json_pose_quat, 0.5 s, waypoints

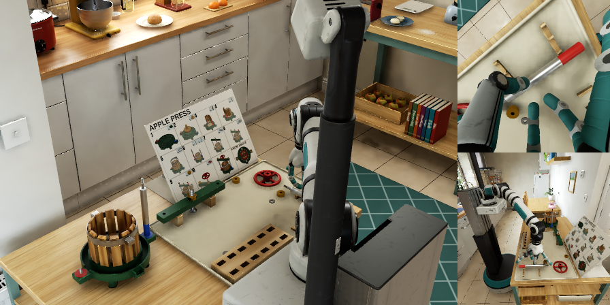R 509 -548 81, -12 -5 -99, 1 100 -5, 32, tips 0 -24 147, 113 -36 129, 14 19 146, -14 19 146, -110 -36 132. Base. Camera -493 864 1251, 60 -61 -52, -72 -70 0
{"arm": {"position": [0.509, -0.548, 0.081], "rotation": [0.060, -0.004, -0.998, 0.024], "gripper": 0.032, "thumb": [0.000, -0.024, 0.147], "index": [0.113, -0.036, 0.129], "middle": [0.014, 0.019, 0.146], "ring": [-0.014, 0.019, 0.146], "little": [-0.110, -0.036, 0.132]}, "base": [0.000, 0.000, 0.000]}

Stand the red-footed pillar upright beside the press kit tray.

{"arm": {"position": [0.509, -0.548, 0.030], "little": [-0.113, -0.037, 0.128]}}
